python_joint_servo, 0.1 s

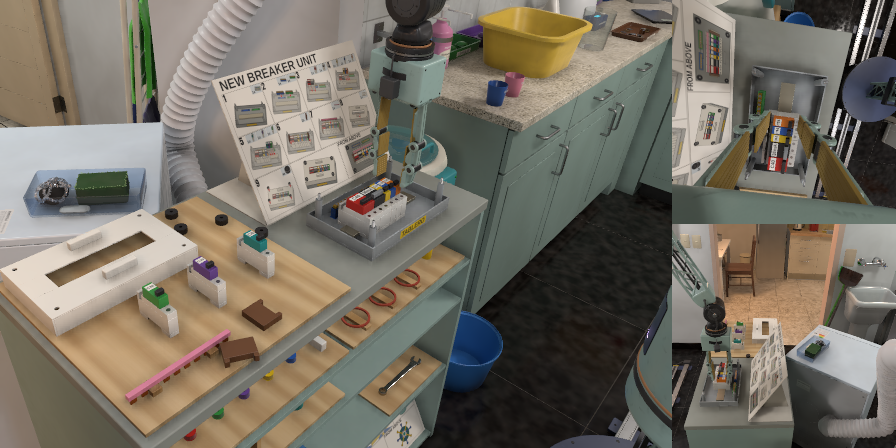R joints -11 34 118 0 28 100, 680 122 938, 0 0 -100, -100 0 0, 56. Torso joints 126. Base. Camera 84 1038 1511, 52 -65 -55, -75 -65 6
arm.servo_j([-0.184, 0.587, 2.062, 0.007, 0.489, 1.745])
arm.gripper.move(0.056)
torso.move(0.126)
base.move(0.000, 0.000, 0.000)

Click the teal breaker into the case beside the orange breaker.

arm.servo_j([-0.219, 0.572, 2.032, 0.005, 0.535, 1.782])
arm.gripper.move(0.062)
